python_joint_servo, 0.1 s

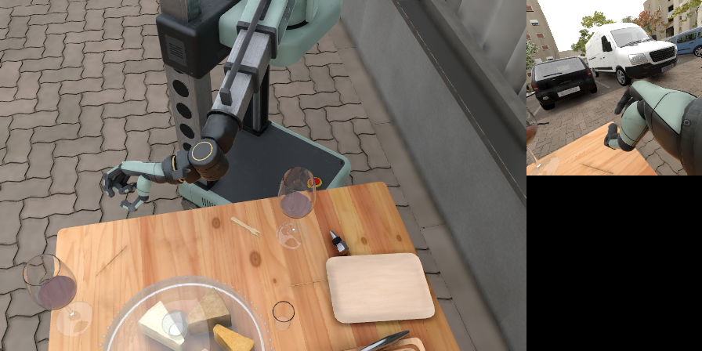R joints 74 77 97 97 106 65 -32, 70 -716 128, -19 -77 -61, -97 4 25, 11, tips 18 28 106, 18 64 108, 6 44 74, -10 40 66. Torso joints 595. Camera 686 -1073 1014, -34 53 -78, 83 56 1
arm.servo_j([1.283, 1.348, 0.097, 0.097, 1.853, 1.139, -0.559])
arm.gripper.move(0.011)
arm.move_thumb(0.018, 0.028, 0.106)
arm.move_index(0.018, 0.064, 0.108)
arm.move_middle(0.006, 0.044, 0.074)
arm.move_ring(-0.010, 0.040, 0.066)
torso.move(0.595)

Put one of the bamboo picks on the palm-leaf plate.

arm.servo_j([1.320, 1.329, 0.098, 0.098, 1.995, 0.980, -0.694])
arm.gripper.move(0.006)
arm.move_thumb(0.018, 0.030, 0.106)
arm.move_index(0.018, 0.065, 0.108)
arm.move_middle(0.005, 0.044, 0.074)
arm.move_ring(-0.010, 0.040, 0.065)
